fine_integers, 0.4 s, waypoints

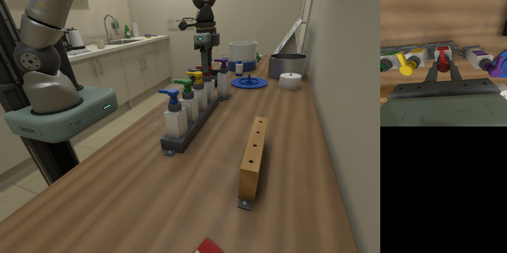R 502 283 158, 1 1 -100, 3 100 1, 28. Base. Camera 730 -422 330, -35 80 -49, 93 37 -7
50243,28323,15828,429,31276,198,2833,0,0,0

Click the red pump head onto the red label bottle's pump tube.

50241,28321,15931,436,31319,170,38,3,13,0
